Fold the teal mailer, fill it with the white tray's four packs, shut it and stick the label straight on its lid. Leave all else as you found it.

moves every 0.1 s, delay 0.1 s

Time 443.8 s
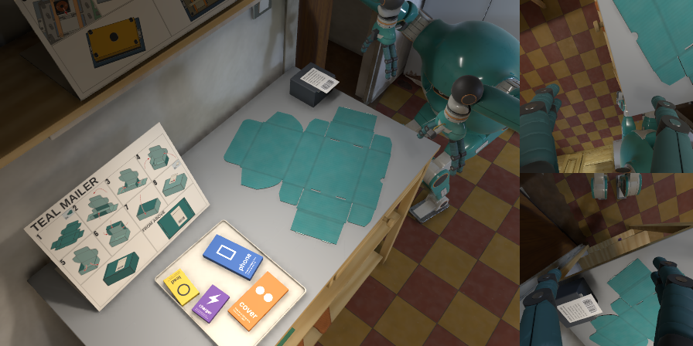C553 R594755556500600500547500412126t500425646i512574647m488574647e579723624 L623755458500600501453500588126t500575645i512426647m488426647e689731456

hold
B500501499
B499503498
B498506496
B496509494
B495512491
B495514489
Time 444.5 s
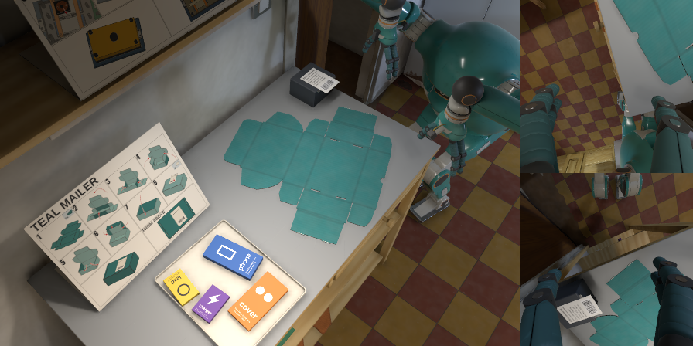C553 R595755555500600500546500411126t500425646i512574647m488574647e582723624 L623755458501600501454500589126t500575645i512426647m488426647e689731454

B494517487
B493520486
B492522484
B491524482
B490527480
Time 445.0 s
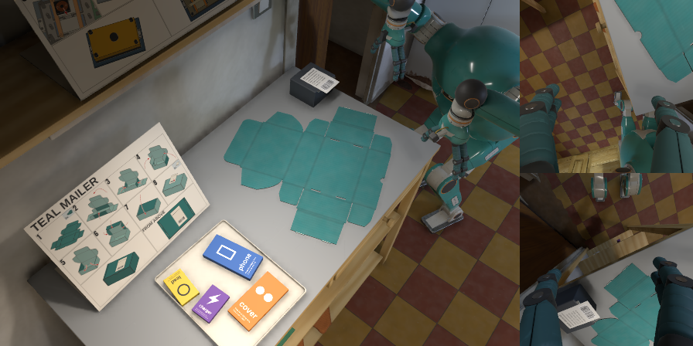C553 R601755553500600500542500409126t500425646i512574647m488574647e591723623 L625755454501600501458500591126t500575645i512426647m488426647e690731448

B490529478
B489531477
B489532476
B488534475
B487535474
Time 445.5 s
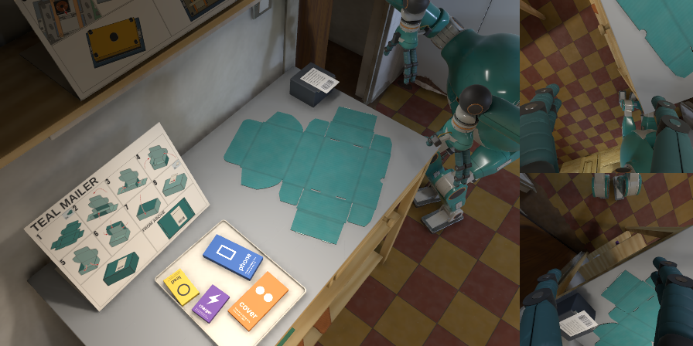C553 R611755550500600500534500406126t500425646i512574647m488574647e607723620 L626755449501600501466500594126t500575645i512426647m488426647e690731437

B487537473
B487538472
B487538472
B486539472
B486539471
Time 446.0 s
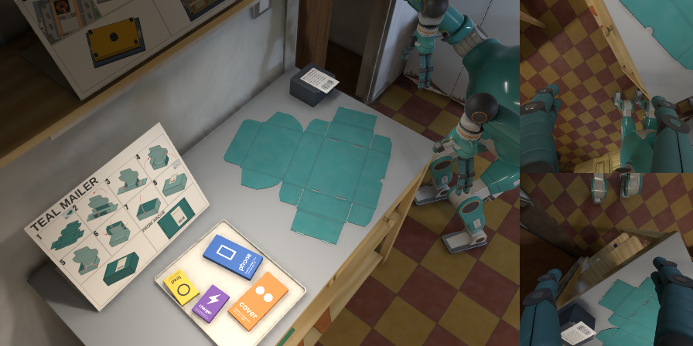C553 R623755544500600500524500403126t500425646i512574647m488574647e627723614 L627755443501600501476500597126t500575645i512426647m488426647e690731424

B486539471
B487539471
B487539471
B487538472
B487538473
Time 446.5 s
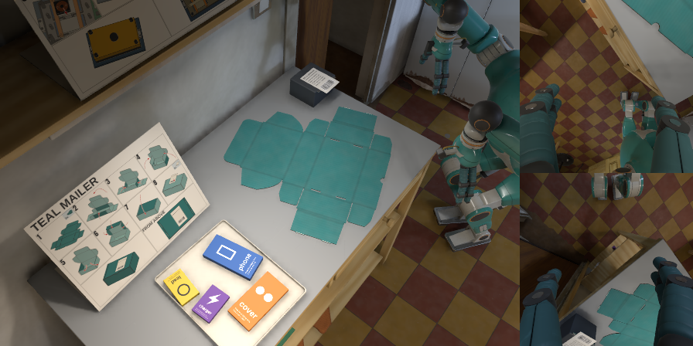C553 R635755537500600500513500401126t500425646i512574647m488574647e646723606 L628755435501600501487500599126t500575645i512426647m488426647e688731410

B487537473
B487535474
B488533475
B489532476
B489531478
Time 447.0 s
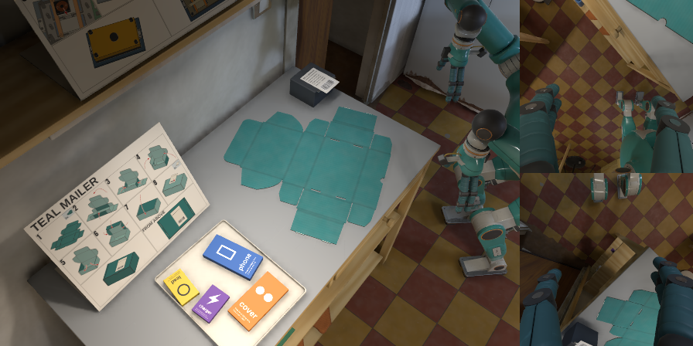C553 R645755529500600500503500400126t500425646i512574647m488574647e663723596 L628755429501600500497500600126t500575645i512426647m488426647e684731397

B489529479
B490526480
B491524482
B493522484
B494519486
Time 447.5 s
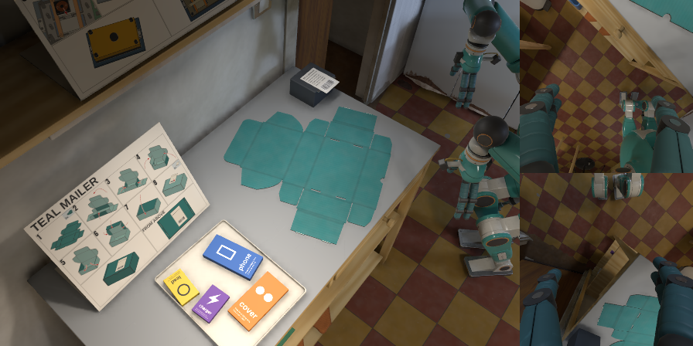C553 R652755522500600500495500400126t500425646i512574647m488574647e676723588 L627755424501600500505500600126t500575645i512426647m488426647e681731387

B494517488
B494514490
B495511491
B497508493
B498506496
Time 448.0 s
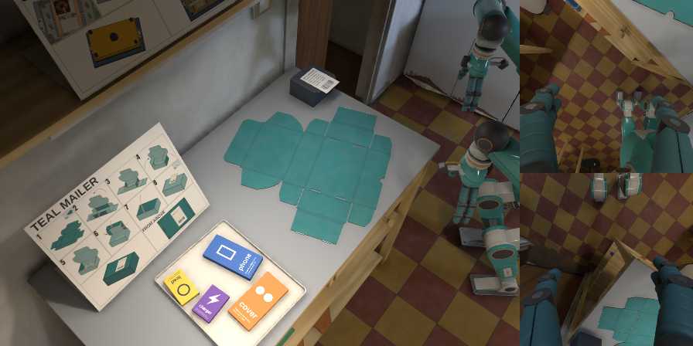C553 R656754518500600500490500400126t500425646i512574647m488574647e683723583 L626755421501600500510499600126t500575645i512426647m488426647e679731382

hold
B500501499
B501502498
B502505496
B502509495
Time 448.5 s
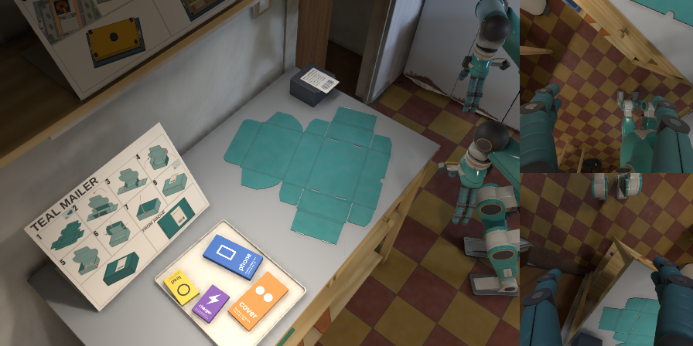C553 R657755517500600500489500401126t500425646i512574647m488574647e684723582 L626755420501600500511500599126t500575645i512426647m488426647e678731381

B503511493
B504513492
B505515490
B505518488
B506520487
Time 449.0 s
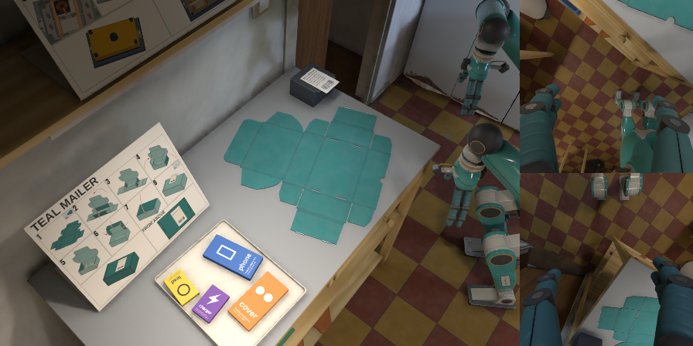C553 R655755514500600500486500401126t500425646i512574647m488574647e684723578 L621755418501600500514500599126t500575645i512426647m488426647e672731377

B507522486
B508524484
B508526483
B508528482
B509530481
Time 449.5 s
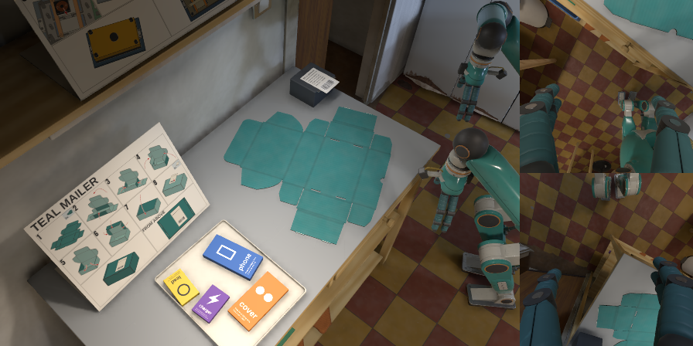C553 R651755508500600500481500402126t500425646i512574647m488574647e684723570 L612755414501600500519500598126t500575645i512426647m488426647e661731371

B510531480
B511532478
B511534477
B511535477
B511536477
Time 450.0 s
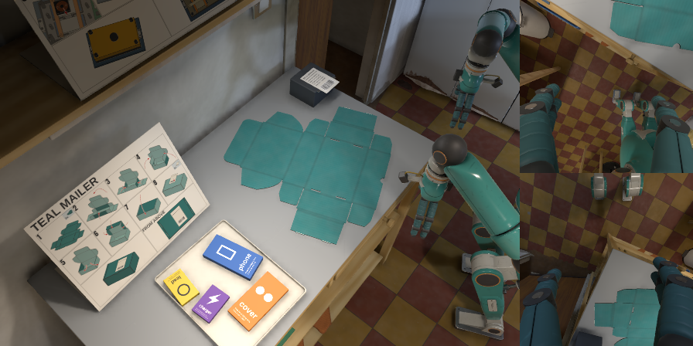C553 R646755501500600500473500404126t500425646i512574647m488574647e683723559 L599755410501600500527500596126t500575645i512426647m488426647e644731362

B512537476
B512538475
B512538475
B512539474
B513539474
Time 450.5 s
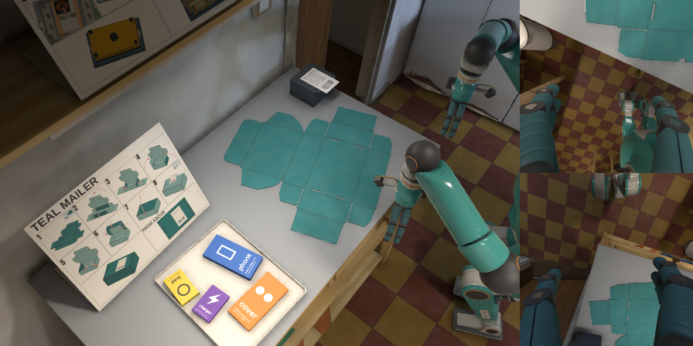C553 R638755492500600500464500407126t500425646i512574647m488574647e681723547 L583755406501600500536500593126t500575645i512426647m488426647e624731354

B513539474
B512539475
B512539475
B512539475
B512538475
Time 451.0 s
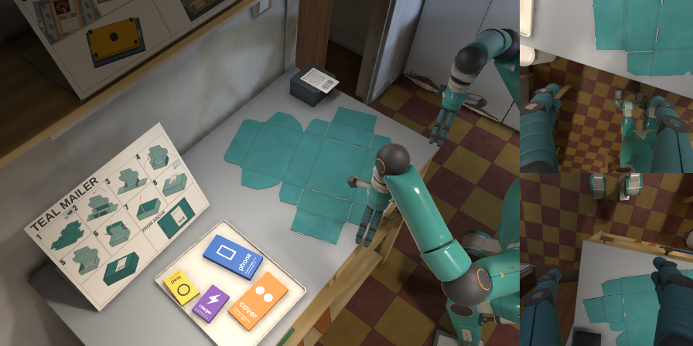C553 R630755483500600500455500411126t500425646i512574647m488574647e678723534 L567755403501600500545500589126t500575645i512426647m488426647e602731348

B512537475
B512536476
B511535477
B511533478
B510532479
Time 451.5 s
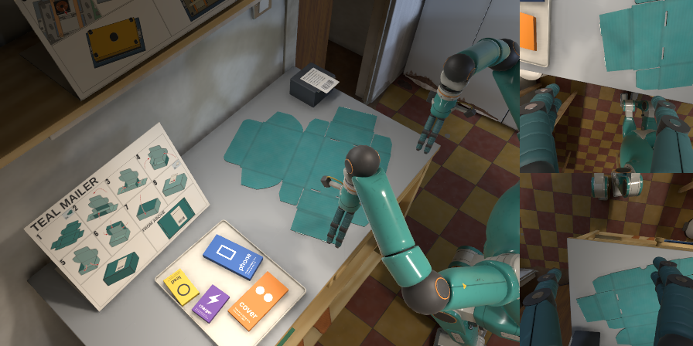C553 R621755476500600500447500415126t500425646i512574647m488574647e673723522 L550755403501600500553500585126t500575645i512426647m488426647e580731344

B510531480
B509530481
B508528482
B508526483
B508524484
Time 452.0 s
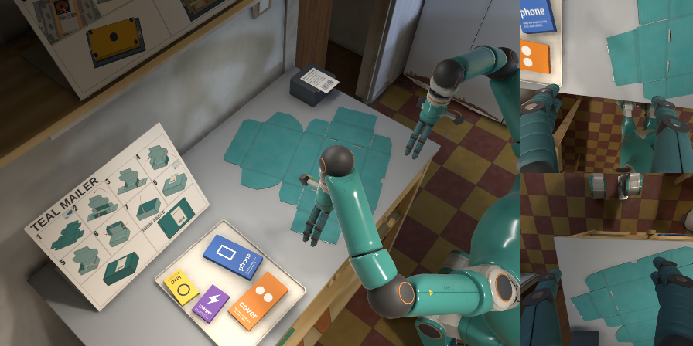C553 R613755471500600500440500420126t500425646i512574647m488574647e669723513 L537756403501600500560500580126t500575645i512426647m488426647e562731343

B507522485
B506520487
B505518488
B505515490
B504513492
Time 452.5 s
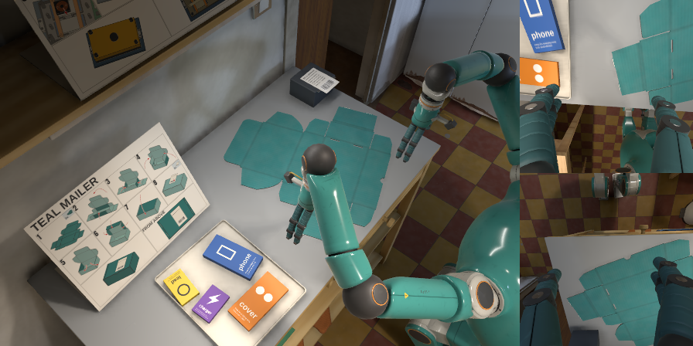C553 R607755468500600500436500423126t500425646i512574647m488574647e666723507 L528755404501600500564500577126t500575645i512426647m488426647e550731343

B503511493
B502508494
B502505496
B501503498
hold
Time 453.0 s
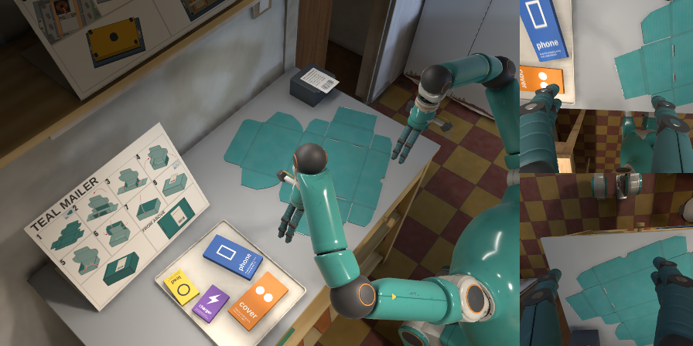C553 R605755467500600500434500425126t500425646i512574647m488574647e664723504 L524755405501600500566499575126t500575645i512426647m488426647e544731343

hold
hold
hold
hold
hold
R500499500 L500499500
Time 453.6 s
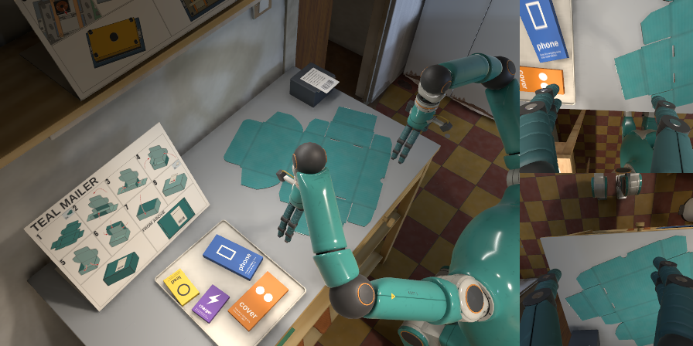C553 R605755467500600500434500425126t500425646i512574647m488574647e664723504 L524755405501600500566500575126t500575645i512426647m488426647e544731343

R500495500e496502502 L500495500e502494499
R501490499e492502503 L501490500e503489499
R501486499e493498503 L501485500e502485499
R500482500e494493501 L500482499e502482499
R500478500e494489499 L500478499e503479500
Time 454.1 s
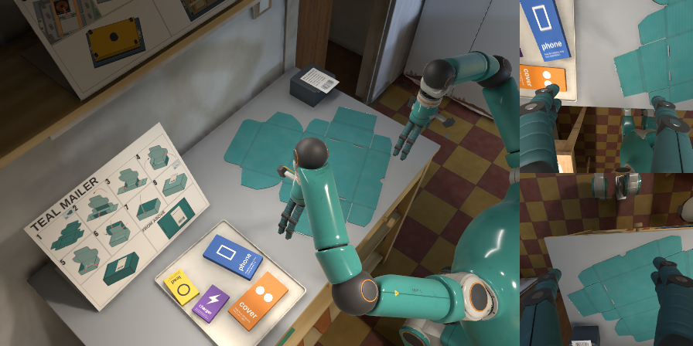C553 R605749466500600500434500425126t500425646i512574647m488574647e661722504 L524750405501600500566499575126t500575645i512426647m488426647e545727343

R500475500501500500500e494487498 L500475500e504477502
R500473500e496484496 L500473500500500501500e504477502
R500476500e499482496 L501476500e503479501
R500480500500500500500e502481497 L501479500e503480501
R500481500e503481498 L500481500e503480500
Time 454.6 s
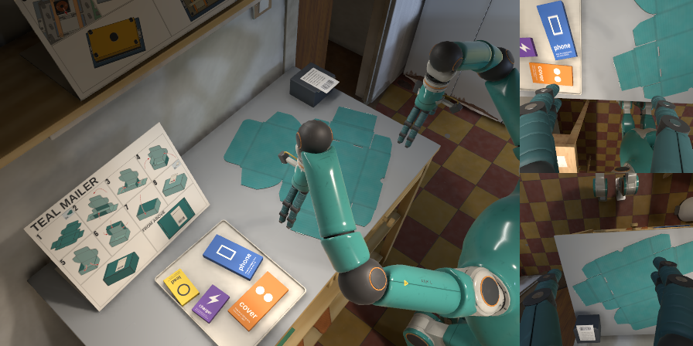C553 R605735466500600500434500425126t500425646i512574647m488574647e659714503 L524736405500600500566500575126t500575645i512426647m488426647e546715344

R500481500e502481498 L499481500e502480500
R500479500e502479497 L500479501e503479500
R501478500e503478497 L500478500e503479501
R501479500e503479497 L500479500e503479500
R500479500e502479497 L500479500501500500500e503479500
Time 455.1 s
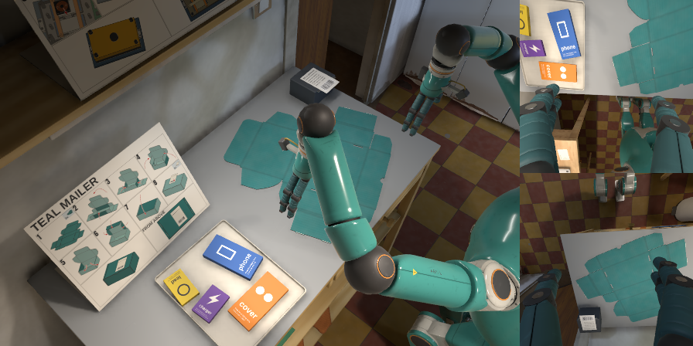C553 R605724466500600500434500425126t500425646i512574647m488574647e660703501 L524725404500600500566500575126t500575645i512426647m488426647e548703344

R499478500e502478496 L500478500e503479500
R500479499e502479497 L500479500e503479500
R501478499e503478497 L501478500e503479501
R500477500501500501500e503477496 L501477500e503478501
R500479500e503479497 L500479499e503479500
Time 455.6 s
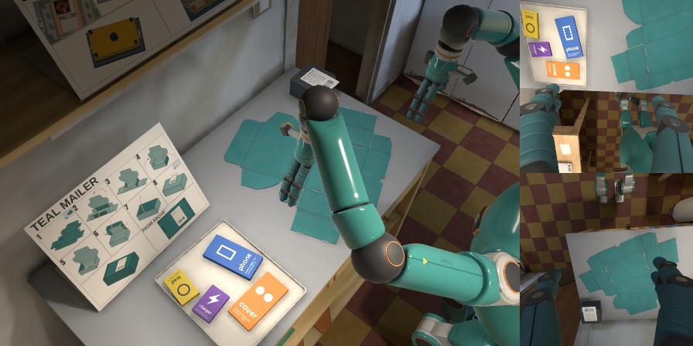C553 R605711466500600501434500425126t500425646i512574647m488574647e662690499 L524712405500600501566499575126t500575645i512426647m488426647e550691344

R501479500e503479496 L500479499e503479500
R500479500e503479496 L500479500e504478501
R500479499e503479495 L500479500e504478501
R500479500e504478494 L500479500e505478501
R500480500e504479493 L500481500e505479502
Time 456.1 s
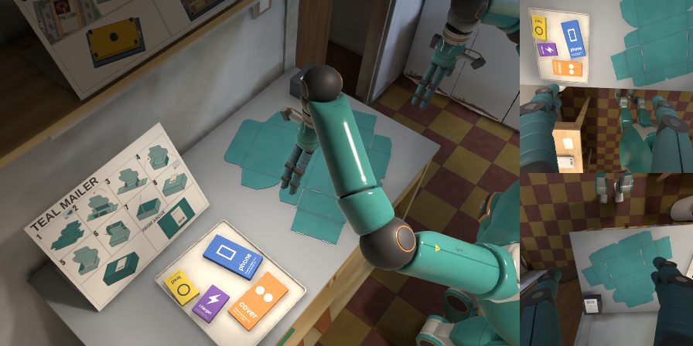C553 R605700466499600501434500425126t500425646i512574647m488574647e663678497 L524700404500600501566499575126t500575645i512426647m488426647e552679345

R499485501e504483494 L500486501e505482502
R499491501499500499500e505486494 L498491501e505483502
R498497502e503492496 L498497502499500500500e504489504
R498501502 L498502502499500499500e501497504
R499504502499500499500 Le498504503
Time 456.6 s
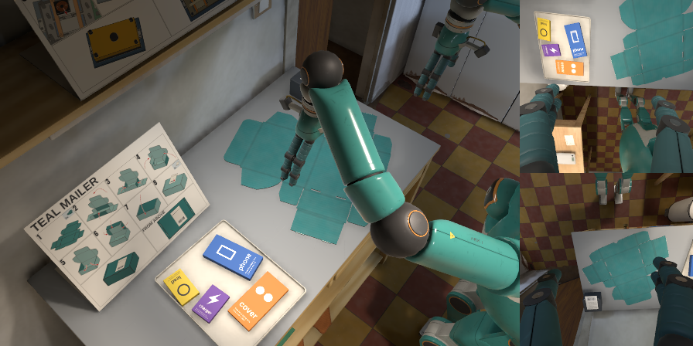C553 R605695466500600500434500425126t500425646i512574647m488574647e666669493 L524695405501600500566500575126t500575645i512426647m488426647e555669346

hold
hold
R501497498
hold
hold
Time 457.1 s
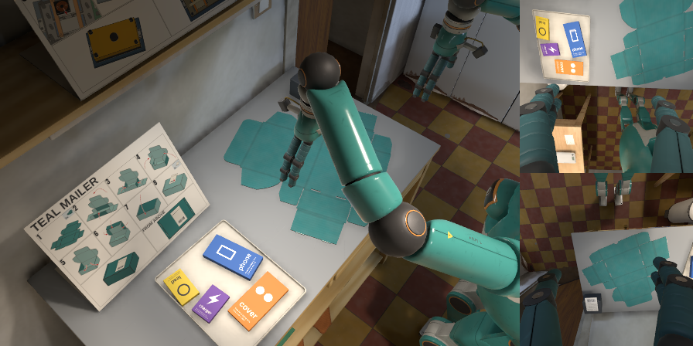C553 R605695466501600499434500425126t500425646i512574647m488574647e665670494 L524696405501600500566499575126t500575645i512426647m488426647e554671347

hold
hold
hold
hold
Rt500505500i500495500m500495500 L497520506501503504500t500496500i500504500m500504500e499502492
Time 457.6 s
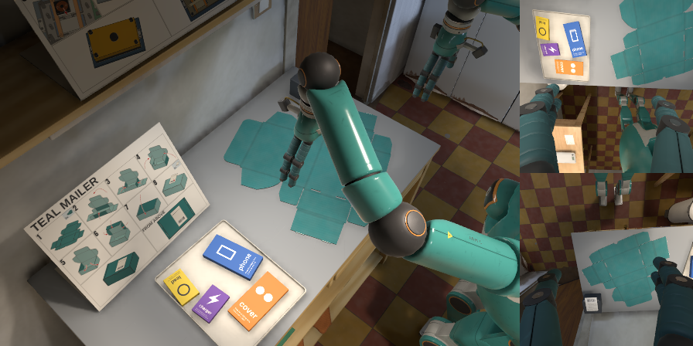C553 R605695466501600499434500425126t500425646i512574647m488574647e665670494 L524696405501600500566499575126t500575645i512426647m488426647e554671347

Rt500512500i500488500m500488500 L494542513502505507500t500495502i500504502m500504502e496507488
L493549514502506508500t500497500i500503500m500503500
Rt500510499i500490499m500490499 L493549515502506508500t500496500i500504500m500504500
Rt500507500i500489500m500489500 L493547515502506508500i500508499m500508499
Rt500506500i500489500m500489500 L493548515502506508500t500494499
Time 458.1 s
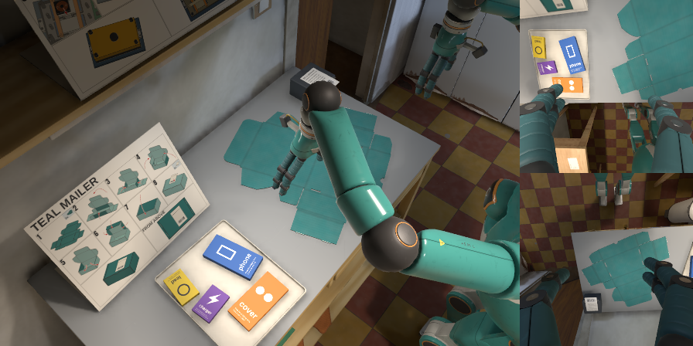C553 R604695466501600499434500425104t500439646i512560647m488560647e665670494 L520718412488599503573507569120t500569646i512432647m488432647e552676342

Rt500505500i500488500m500488500 L493548515502507509500t500494500i500499500m500499500
Rt500506500i500489500m500489500 L493548515502507509500t500491502i500505502m500505502
Rt500507500i500488500m500488500 L493548514503506508500t500497500i500504500m500504500
Rt500508500i500488500m500488500 L493548514503506508500t500492499i500510499m500510499e495515505
R500500500t500509500i500488500m500488500 L493549515502506508500t500493499i500508499m500508499
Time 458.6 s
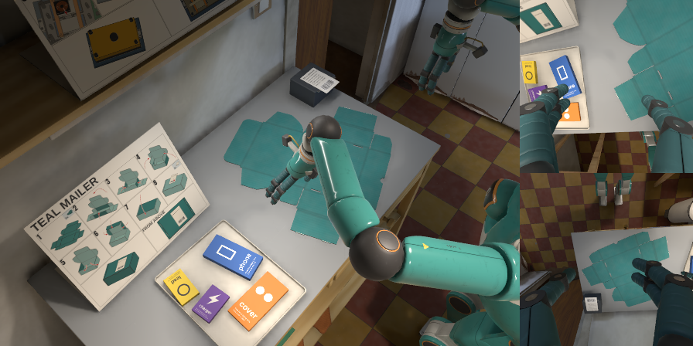C553 R605695466501600499434500425078t500448646i512543647m488543647e665670494 L515745420473596508578517560104t500561647i512440648m488440648e548686343

Rt500509500i500488500m500488500 L494548515502506508500t500493499i500510499m500510499
Rt500509500i500488500m500488500 L494549515502506508500t500495500i500504500m500504500
Rt500509500i500488500m500488500 L493545514502506508500t500494500i500504500m500504500
Rt500511500i500488500m500488500 L496527508502504505500t500501500i500503500m500503500
Rt500512500i500494500m500494500 L499508502t500493501i500511500m500511500
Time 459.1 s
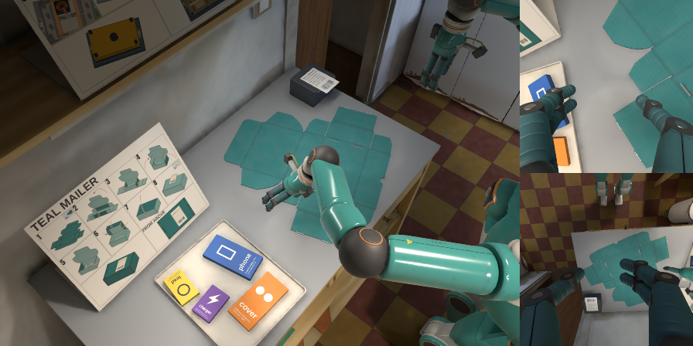C553 R604695467501600499434500425047t500461646i512525647m488525647e665670494 L511771428461591514581527551085t500551646i512449647m488449647e545697349

Rt500512500i500494500m500494500 Lt500499500i500502500m500502500
Rt500513500 Lt500495500i500504500m500504500
Rt500503499i500496499m500496499 Lt500500499i500497500m500497500
Rt500503500i500499500m500499500
R498501501501500501500t500504499i500497499m500497499
